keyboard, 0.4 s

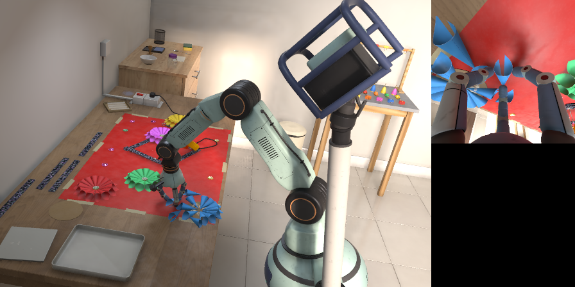R -41 951 1362, 14 98 15, -30 -10 95, 38, tips 0 -27 147, 23 14 146, -23 13 147. Base. Camera 1722, 6 45 89, 99 -13 0

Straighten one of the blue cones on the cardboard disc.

> x3 thumb 0 3 0 index -3 -2 -1
